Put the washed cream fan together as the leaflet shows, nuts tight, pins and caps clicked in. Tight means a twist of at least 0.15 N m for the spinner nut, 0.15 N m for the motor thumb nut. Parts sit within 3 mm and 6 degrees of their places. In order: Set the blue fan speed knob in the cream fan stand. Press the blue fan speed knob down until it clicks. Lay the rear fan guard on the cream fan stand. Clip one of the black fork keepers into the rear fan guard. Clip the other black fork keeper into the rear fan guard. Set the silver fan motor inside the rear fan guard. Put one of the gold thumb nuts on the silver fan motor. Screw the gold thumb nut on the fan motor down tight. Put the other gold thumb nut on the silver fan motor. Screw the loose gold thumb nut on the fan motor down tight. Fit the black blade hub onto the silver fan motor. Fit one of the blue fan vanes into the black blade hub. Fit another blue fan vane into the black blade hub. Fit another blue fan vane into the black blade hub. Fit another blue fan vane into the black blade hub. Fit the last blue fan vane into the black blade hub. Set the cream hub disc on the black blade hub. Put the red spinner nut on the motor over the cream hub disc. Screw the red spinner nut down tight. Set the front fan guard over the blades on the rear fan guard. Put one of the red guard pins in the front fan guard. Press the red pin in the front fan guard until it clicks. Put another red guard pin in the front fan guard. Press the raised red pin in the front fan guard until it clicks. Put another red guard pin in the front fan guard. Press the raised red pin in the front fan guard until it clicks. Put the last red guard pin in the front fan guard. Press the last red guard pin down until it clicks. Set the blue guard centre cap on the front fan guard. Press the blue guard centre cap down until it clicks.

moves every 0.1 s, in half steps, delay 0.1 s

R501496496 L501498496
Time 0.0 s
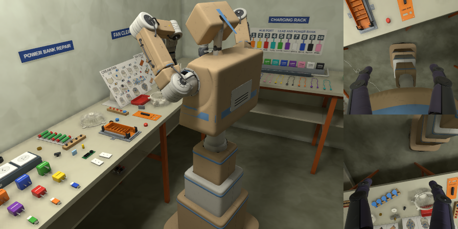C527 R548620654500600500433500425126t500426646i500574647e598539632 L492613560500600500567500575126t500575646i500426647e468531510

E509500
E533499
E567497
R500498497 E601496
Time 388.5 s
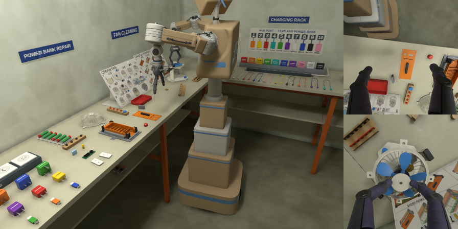C527 R499643799500600500411499454038t500473646i500527647e547556778 L473636610500600500467500406126t500575646i500426647e476545561

R503506497
R503506497
R503506497
R503506497
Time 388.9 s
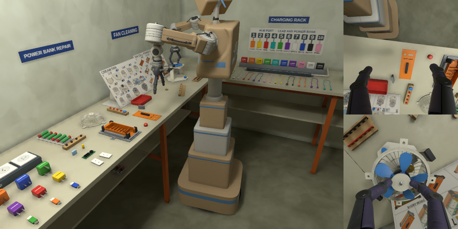C527 R499645799499600500411499454038t500473646i500527647e547557778 L473636610500600500467500406126t500575646i500426647e476545561

R503506497
R503496497
hold
hold
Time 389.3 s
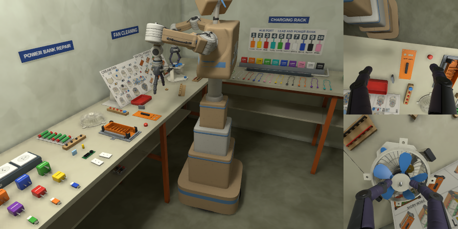C527 R499646799499600500411499454038t500472646i500527646e547558778 L473636610500600500467500406126t500575646i500426647e476545561

hold
hold
hold
hold
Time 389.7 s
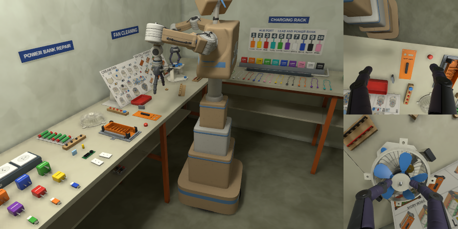C527 R499646799499600500411499454038t500473646i500527647e547558778 L473636610500600500467500406126t500575646i500426647e476545561

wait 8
E507500
E526500
E555500
E588500
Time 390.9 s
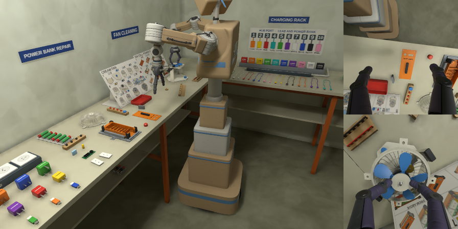C527 R499646799499600500411499454038t500473646i500527647e547558778 L473636610500600500467500406126t500575646i500426647e476545561

E619500
E643500
E657500
E660500
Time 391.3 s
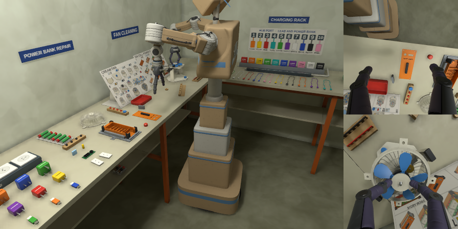C527 R499646799499600500411499454038t500473646i500527647e547558778 L473636610500600500467500406126t500575646i500426647e476545561

E654500
E639500
E615500
E581500
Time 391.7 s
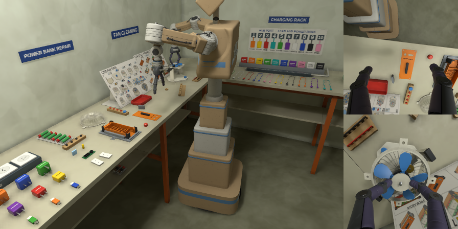C527 R499646799499600500411499454038t500473646i500527647e547558778 L473636610500600500467500406126t500575646i500426647e476545561

E546500
hold
hold
hold
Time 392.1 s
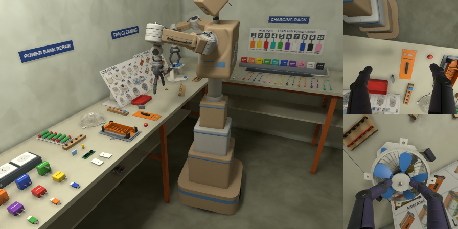C527 R499646799499600500411499454038t500473646i500527647e547558778 L473636610500600500467500406126t500575646i500426647e476545561

hold
hold
hold
Rt500508498i500489497 L493512484500490500500t500492500i500508500
R504496499t500502500i500497500 L484528470500478500500t500488500i500512500
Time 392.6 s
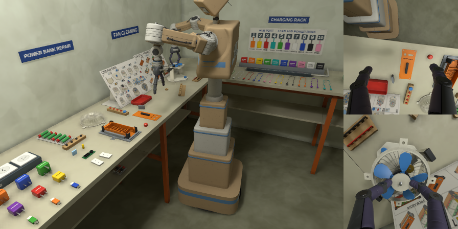C527 R499646799499600500411499454038t500473646i500527647e547558778 L473636610500600500467500406126t500575646i500426647e476545561

R503494497t500498500i500501500 L480536461500472500500t500489500i500512500
R503490495t500496500i500503500 L480536461500472500500t500491500i500511500
R504470489500498500500t500494500i500506500 L480534461500472500500t500493500i500511500
R511452476500492500500t500494500i500506500 L480534461500472502500i500511500
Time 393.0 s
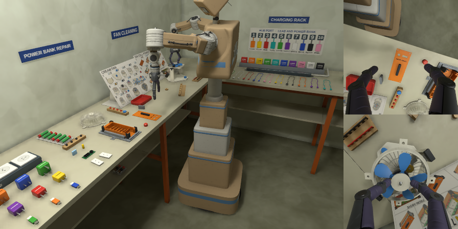C527 R499645799499600500411499454042t500470646i500529647e547557778 L468643603500600500484500401106t500562646i500439647e477551555

R523456438500478500500t500497500i500504500 L478536459500470502500t500495500i500511500
R537474402500464498500 L480536459500472500500t500494500i500511498
R543486382500456498500e532474511 L480536461502472500500t500493500i500511494
R544492379498454500500e522474505 L479536463502472502500t500492500i500512489
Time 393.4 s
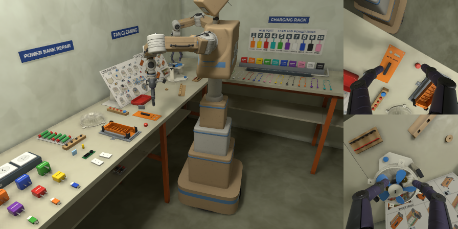C527 R504637785499600501421500438052t500465646i500534647e555552782 L463652594501600500507500400082t500553646i500454646e478556550

R545494375498454498500e506482499 L478536461500472502500t500492499i500513486
R545494377498456498500e490488492 L479534463500472502500t500492496i500511489
R544496379498456498500e477488485 L479536463500472500500t500492493i500510494
R541496384497458497500 L480536461500472500500t500492490i500502498
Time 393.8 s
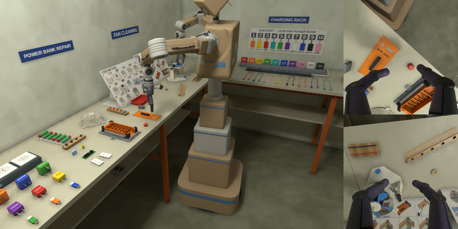C527 R513637760500600502445501417052t500465646i500534647e558548782 L458660587500600500528500404056t500543644i500470632e480561546

R535496401497464497500 L478536461500470502500t500488487i500503499
R528496428496472499500 L480534461500472502500t500489490
R517498459498484500500 L481534463500472502500t500492494
L484528470500476502500t500496500
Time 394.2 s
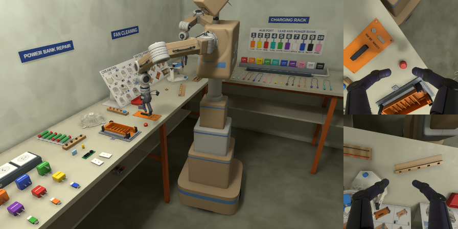C527 R519636741499600501466500406052t500465646i500534647e552546779 L453668578501600500547500412040t500530631i500473631e481566545

L492516482500486502500t500501504i500509497
Lt500506503i500501500
Lt500498498
L502496500500500500500
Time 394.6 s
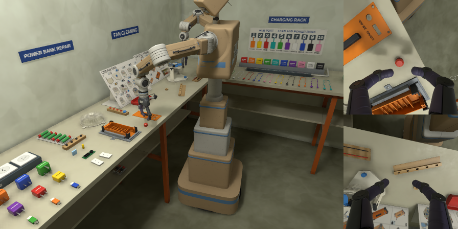C527 R519636741500600500467500406052t500465646i500534647e551546778 L451672575500600500555500416035t500530633i500478629e482568544

L502496500
hold
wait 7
R502498502
hold
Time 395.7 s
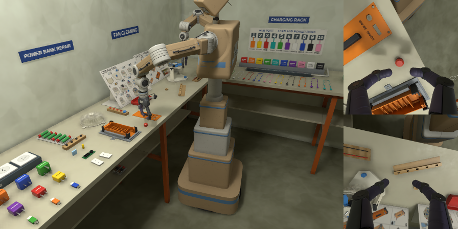C527 R519636741500600500467500406052t500465646i500534647e551546778 L451671575500600500555500416035t500526630i500475630e482568544

hold
hold
L502514502
L499534504
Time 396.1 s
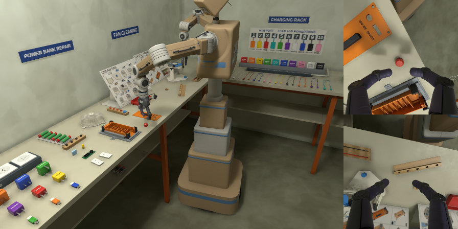C527 R519636741500600500467500406052t500465646i500534647e551546778 L451672575500600500555500416035t500526630i500475630e482568544

L499546504
L499548504
L502542502
L502530500
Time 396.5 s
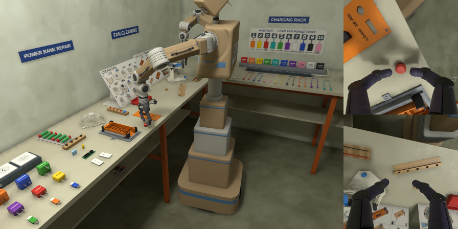C527 R519636741500600500467500406052t500465646i500534647e551546778 L450682576501600500555500416035t500526630i500475630e480574548

L502514500
hold
hold
Lt500494500i500505500
Lt500490500
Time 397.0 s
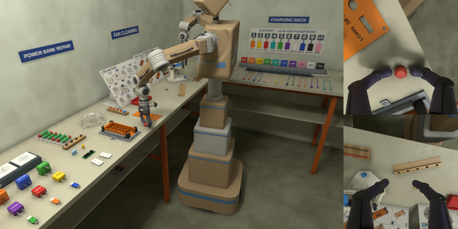C527 R519636741500600500467500406052t500465646i500534647e551546778 L450685576500600500555500416035t500526630i500475630e479576549

L502498500
Lt500498500i500505500
Lt500503499i500503499
Lt500499497i500511495
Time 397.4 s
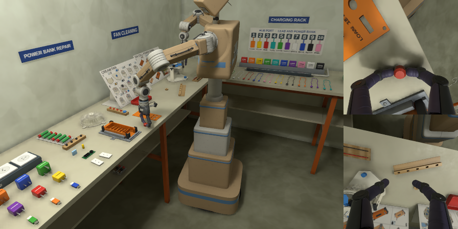C527 R519636741500600500467500406052t500465646i500534647e551546778 L450685576500600500555500416023t500519630i500479631e479576549

Lt500492495i500516491
Lt500489494i500517491
Lt500487494i500517492
hold
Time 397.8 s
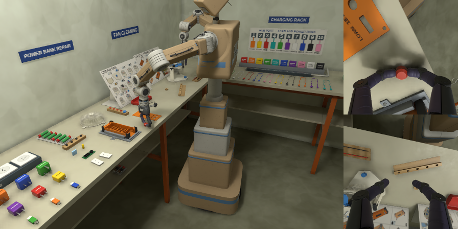C527 R519636741500600500467500406052t500465646i500534647e551546778 L450685576500600500555500416020t500520629i500483628e479576549

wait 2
Li500518491
hold
L502494500
L502480500
L504468501
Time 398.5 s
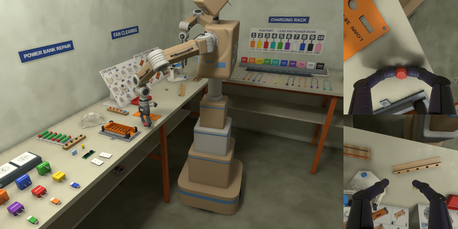C527 R519636741500600500467500406052t500465646i500534647e551546778 L450685576500600500555500416019t500519629i500483630e479576549

L504462501
L502464500
L502476498
hold
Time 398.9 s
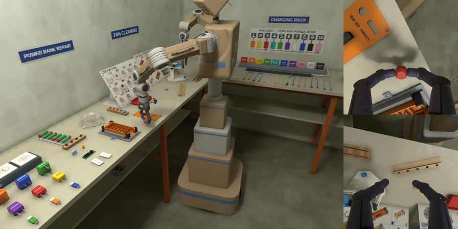C527 R519636741500600500467500406052t500465646i500534647e551546778 L450679576500600500555500416019t500519629i500483630e480573546

hold
hold
L506476509500502500500
L511454517500506500500
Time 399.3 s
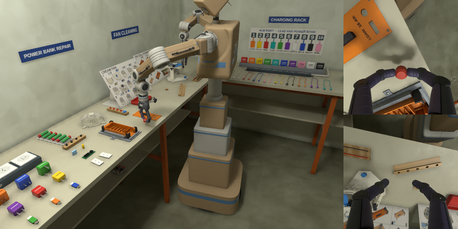C527 R519636741500600500467500406052t500465646i500534647e551546778 L450678575500600500555500416019t500519629i500483630e480572546

L512446521500508500500
L511452517500508500500
L506470509
L503486505
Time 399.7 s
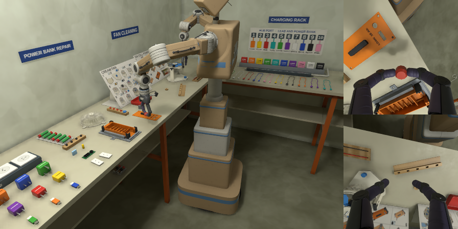C527 R519636741500600500467500406052t500465646i500534647e551546778 L452669579500600500551500414019t500519629i500483630e481568544

R502498500
hold
hold
B500498495
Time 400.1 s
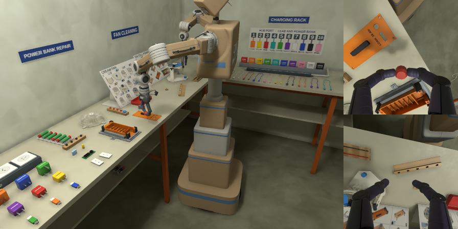C527 R519636741500600500467500406052t500465646i500534647e551546778 L452667579500600500550500413019t500519629i500483630e481567544

B501494486
B502489475
B502484466
B503480455
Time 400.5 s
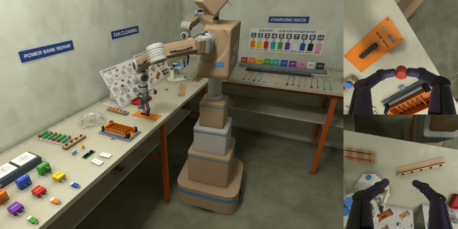C527 R524636746500600501462501408052t500465646i500534647e556546781 L449667588500600501546500411019t500519629i500483630e478567550

B503476447
B503472438
B503469431
L504496500 B504467426
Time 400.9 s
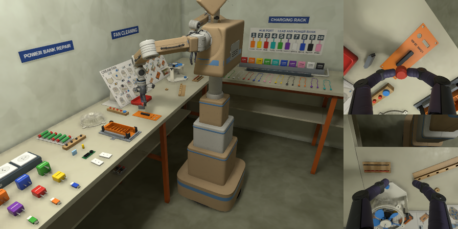C527 R542636763500600500448500415052t500465646i500534647e578546791 L444667619500600500531500405019t500519629i500483630e466567574

B504464420
B504463418
B503462417
B503461414
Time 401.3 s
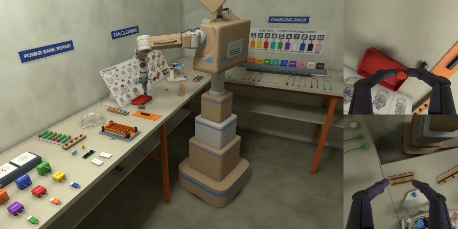C527 R573636780500600500430500429052t500465646i500534647e613546799 L444667662500600500508500400019t500519629i500483630e456567613

B503462415
B504463418
B504464421
B503468428
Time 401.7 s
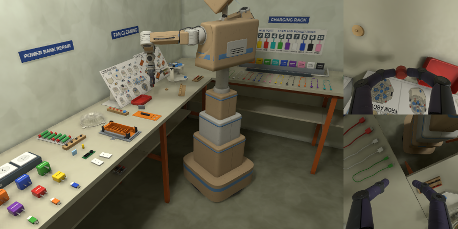C527 R608636791500600500415500448052t500465646i500534647e652546800 L455667707500600500484500401019t500519629i500483630e455567656

B503470433
B503474441
B503478450
B502481459
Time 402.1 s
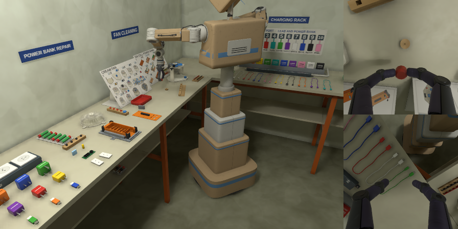C527 R635636793500600500407500463052t500465646i500534647e683546793 L469667736500600500468500405019t500519629i500483630e461567691

B502485469
B501491479
B501496489
hold
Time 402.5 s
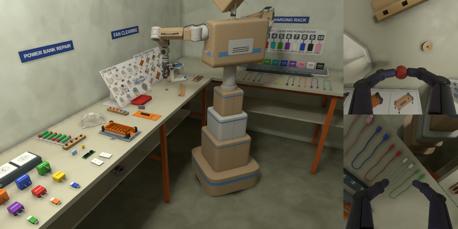C527 R650636792500600500404500473052t500465646i500534647e698546787 L480667752500600500459500409019t500519629i500483630e467567707

hold
hold
hold
hold
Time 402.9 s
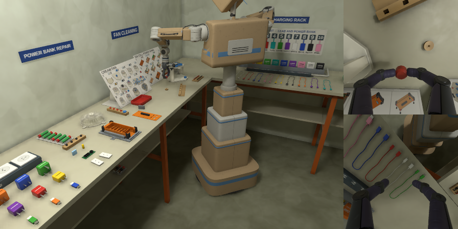C527 R650636792500600500404500473052t500465646i500534647e699546787 L479667752500600500458500409019t500519629i500483630e468567709

L501468499
L503438506500498500500
L507420534500488500500
L513422567500476500500
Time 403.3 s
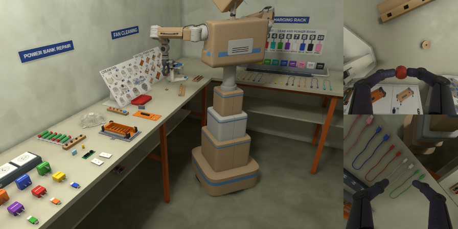C527 R650636792500600500404500473052t500465646i500534647e698546787 L479660753500600500460501409019t500519629i500483630e467565707

L518430600500466500500
L521446614497460500500e562462606
L526456617499454501500e579468612
L532458615501450501500e589482606
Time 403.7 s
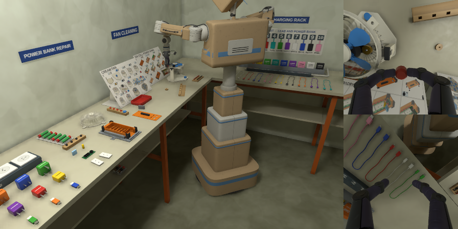C527 R650636792500600500404500473052t500465646i500534647e698546787 L483647774501600500484500401019t500519629i500483629e475558722

L549470601501442501500e594498596
L559482582501436501500e594508582
L554492559501444501500e581514561
L542498537501458501500
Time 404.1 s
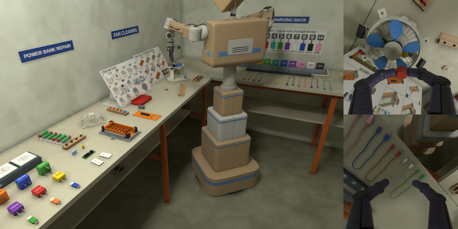C527 R650636792500600500404500473052t500465646i500534647e698545787 L491642793500600500521499402019t500519629i500483630e493556741

L523498517501478501500
L507498502
L499498496501500499500
L499498496501500499500
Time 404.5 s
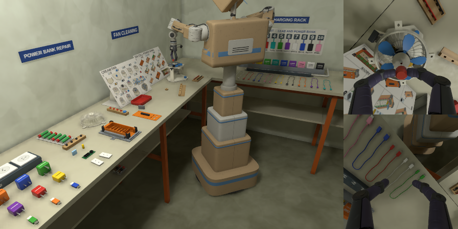C527 R650636792500600500404500473052t500465646i500534647e698546787 L497642799500600500540500408019t500519629i500483630e501558746

hold
hold
hold
L499498493
hold
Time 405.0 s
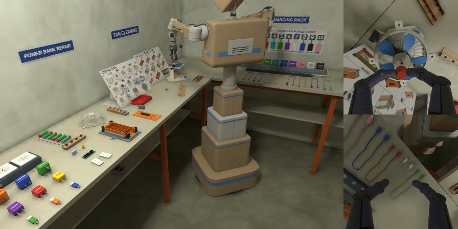C527 R650636792500600500404500473052t500465646i500534647e698546787 L497642799500600500540500408019t500519629i500483630e501558746

hold
hold
L511500498
L520502501
L518504502
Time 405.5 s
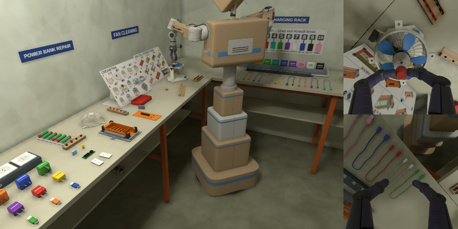C527 R650636792500600500404500473052t500465646i500534647e698546787 L497642799500600500540500408019t500519629i500483630e501558746

L511506500
L506504497
hold
hold
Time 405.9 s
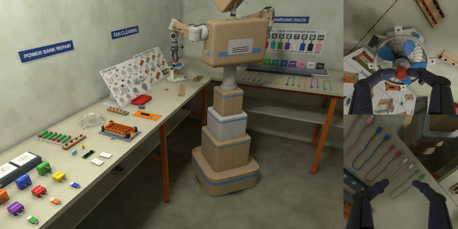C527 R650636792500600500404500473052t500465646i500534647e698546787 L500644800500600500539500408019t500519629i500483630e503559747

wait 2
L502500496
hold
L502502493
hold
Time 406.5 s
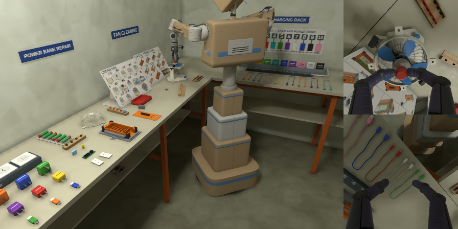C527 R650636792500600500404500473052t500465646i500534647e698546787 L500644800500600500539500408019t500519629i500483630e503559748

L500502494
L500504494
L500506494
L500506494t500487493i500517492
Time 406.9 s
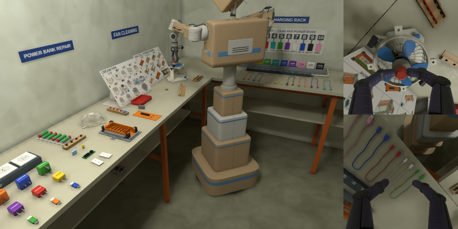C527 R650636792500600500404500473052t500465646i500534647e698546787 L500645800500600500539500408019t500519629i500483630e503560747

L502506496
L502506496
L502506496
hold
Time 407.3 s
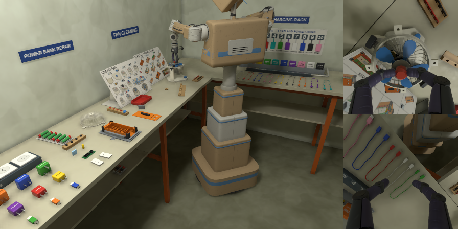C527 R650636792500600500404500473052t500465646i500534647e698546787 L500647800500600500539500408019t500518629i500483630e503561748

Lt500489493i500516492
L502498496
hold
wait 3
L502498496500508500500
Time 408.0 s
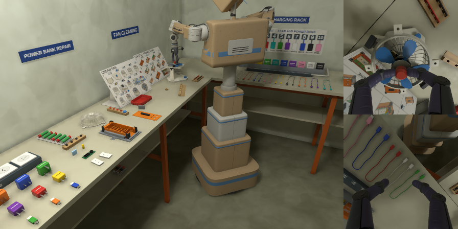C527 R650636792500600500404500473052t500465646i500534647e698546787 L500647800500600500540500408019t500519630i500483630e503561748

L502498496499548501500t500484489i500523486
L502498496499590501500t500482488i500526484
L502498496500612500500t500480487i500527483
L502498496500620500500
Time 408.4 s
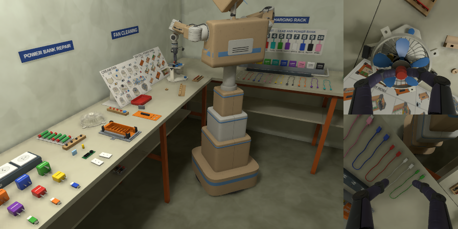C527 R650636792500600500404500473052t500465646i500534647e698546787 L500647800500600500510500400019t500519629i500483630e503560748

L502498496500620500500
L503498497500620500500e510502505
L501498499500620500500
L501498499500620500500e513506505
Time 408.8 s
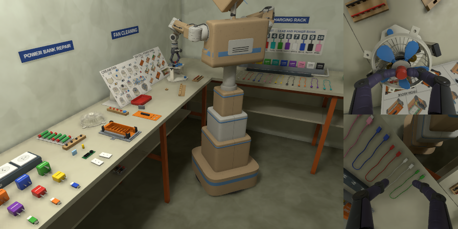C527 R650636792500600500404500473052t500465646i500534647e698546787 L500647799500600500432500427018t500519630i500483630e503557747

L504498499499620501500e511508509
L504498499500620500500
L504498499500618500500e508506506
L504498499501620501500
